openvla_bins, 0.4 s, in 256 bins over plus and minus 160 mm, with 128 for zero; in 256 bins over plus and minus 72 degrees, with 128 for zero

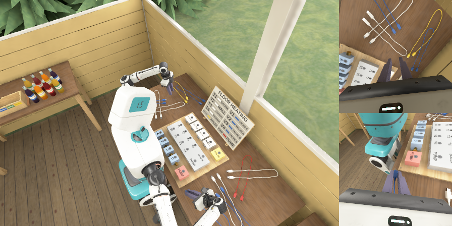R 116 494 1215, -55 8 83, 74 -41 53, 15. L 14 -172 1583, 22 58 79, 40 -79 47, 27. Base. Camera 1383, -8 -59 -80

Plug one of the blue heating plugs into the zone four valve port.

124 71 95 97 138 177 1 108 133 147 112 104 76 54 128 128 128
